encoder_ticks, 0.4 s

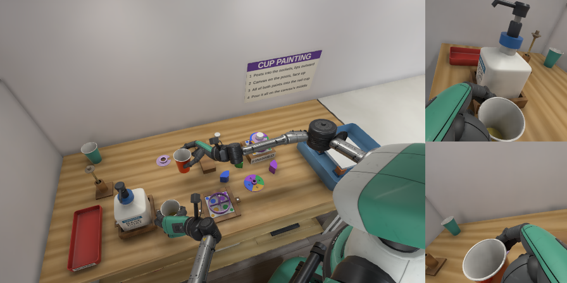R joints 93 25 -88 84 22 -43 139, 717 49 139, 43 75 -50, 87 -49 1, 54, tips 15 11 125, 24 80 125, 6 79 125, -10 43 55, -22 42 51. L joints 105 59 -113 118 18 -68 163, 615 217 66, 67 -37 -64, -50 -87 -1, 59, tips 15 -9 125, 24 -83 125, 6 -83 126, -10 -40 66, -21 -39 60. Torso joints 179. Base. Camera 220 387 848, 48 -49 -72, -73 -68 -3
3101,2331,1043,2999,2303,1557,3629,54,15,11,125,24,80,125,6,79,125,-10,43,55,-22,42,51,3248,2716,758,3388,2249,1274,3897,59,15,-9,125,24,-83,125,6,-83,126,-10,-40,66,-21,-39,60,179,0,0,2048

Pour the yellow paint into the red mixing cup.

3100,2331,1043,2999,2303,1557,3630,39,16,19,124,24,76,125,6,74,125,-11,44,55,-21,42,51,3248,2716,758,3388,2249,1274,3897,39,15,-18,125,24,-77,125,6,-77,125,-10,-40,63,-20,-39,57,179,0,0,2048
